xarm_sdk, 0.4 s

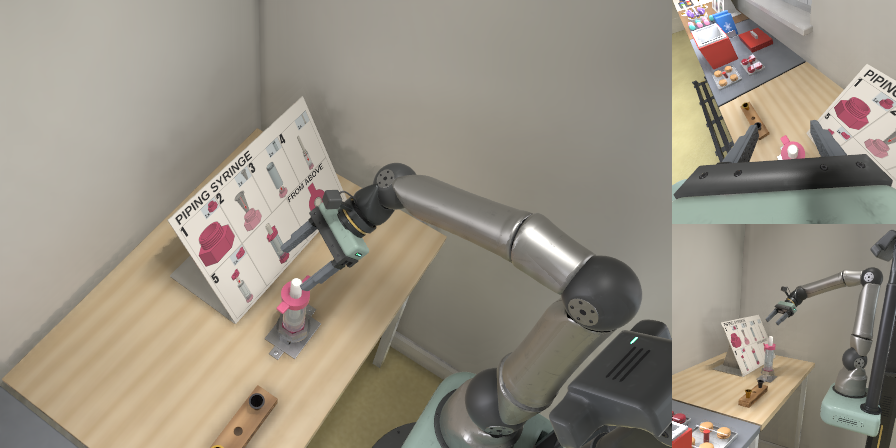R 452 49 309, 38 67 -64, 87 -50 0, 74. Camera 147 532 1300, 25 -50 -83, -83 -56 8
arm.set_servo_cartesian([451.8, 49.3, 309.0, -179.6, -50.3, 59.6])
arm.set_gripper_position(572)

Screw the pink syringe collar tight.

arm.set_servo_cartesian([451.9, 50.5, 310.8, -179.8, -51.9, 60.3])
